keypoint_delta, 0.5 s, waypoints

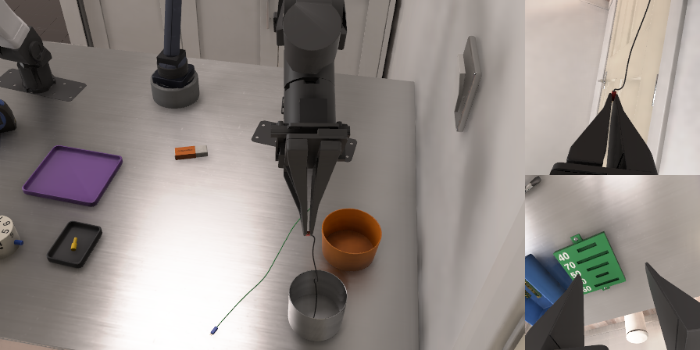R -587 574 691, -1 100 -4, 93 0 -36, 75. L 53 469 407, -1 50 -87, 100 0 -1, 4. Camera 701, 0 69 72, 100 0 0

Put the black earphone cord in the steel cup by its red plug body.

R500500500 L537516496498521513507521512
